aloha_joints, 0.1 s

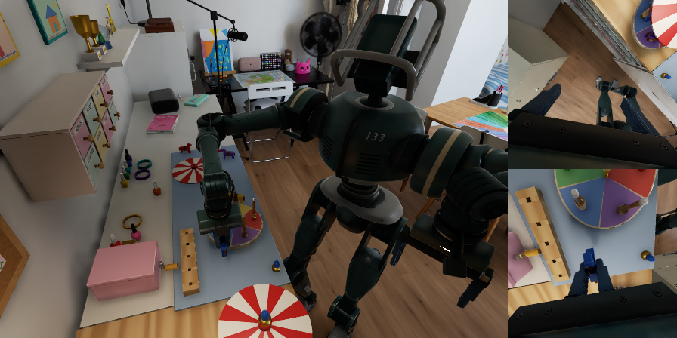R joints 86 34 -88 92 -93 90 -3, 490 -145 115, -1 0 -100, -87 49 1, 16. L joints -16 120 30 122 -60 84 -137, 344 303 268, 0 0 -100, 0 -100 0, 110. Torso joints 418. Base. Camera 795 296 744, -57 -58 -58, -71 70 -1
[-0.280, 2.091, 0.530, 2.129, -1.042, 1.472, -2.400, 1.00, 1.501, 0.599, -1.538, 1.610, -1.618, 1.578, -0.048, 0.14, 0.418, 0.000, 0.000, 0.000]

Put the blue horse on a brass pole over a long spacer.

[-0.280, 2.091, 0.530, 2.129, -1.042, 1.473, -2.399, 1.00, 1.510, 0.632, -1.521, 1.644, -1.607, 1.598, 0.262, 0.00, 0.419, 0.000, 0.000, 0.000]
